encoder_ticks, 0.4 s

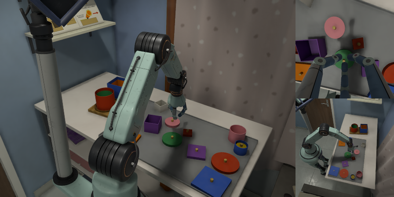R joints -11 35 96 0 35 114, 557 115 137, 15 5 -99, -21 -97 -8, 16, tips 0 -16 147, 14 8 146, -14 8 146. Torso joints 314. Base. Camera -366 -411 862, 68 53 -51, 61 -79 -2
1922,2449,3137,2052,2448,3340,16,0,-16,147,14,8,146,-14,8,146,314,0,0,2048

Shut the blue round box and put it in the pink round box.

1804,2464,3141,2008,2409,3455,17,0,-16,147,14,8,146,-14,8,147,314,0,0,2048
